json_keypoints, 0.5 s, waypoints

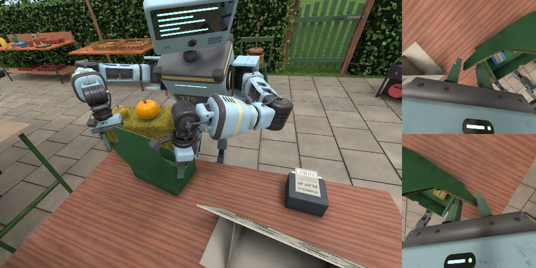R 549 -190 183, 18 13 -98, 59 -80 0, 34. L 596 129 186, 12 -19 -97, -81 -58 2, 34. Base. Camera 944 380 657, -72 -33 -62, -35 93 -9
{"right": {"points": [527.3, -205.8, 299.8, 532.9, -168.7, 182.7, 564.8, -211.8, 182.8]}, "left": {"points": [582.0, 152.3, 302.9, 574.5, 113.2, 186.5, 618.4, 144.9, 185.7]}, "base": [0.0, 0.0, 0.000]}

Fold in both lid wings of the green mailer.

{"right": {"points": [513.8, -199.5, 300.8, 523.6, -168.0, 183.8, 546.6, -199.6, 183.7]}, "left": {"points": [566.1, 150.7, 303.1, 565.2, 115.6, 186.6, 597.1, 138.7, 186.1]}, "base": [0.6, 0.0, 0.000]}
